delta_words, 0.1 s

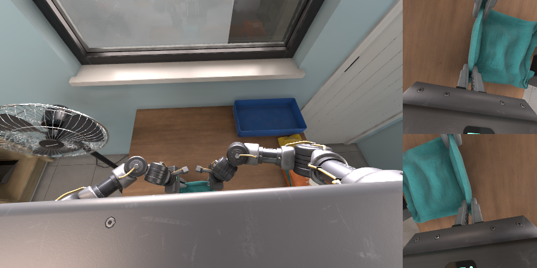R 40 807 173, -24 97 -3, -5 2 100, 8. L -86 807 163, 41 91 0, 5 -2 -100, 7. Base. Camera 853, 0 88 48, 100 0 0

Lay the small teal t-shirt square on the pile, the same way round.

R up 21 near 1 tipaway 5 tipleft 1 close 1 L left 1 up 21 away 1 tipaway 4 close 2 B500500500
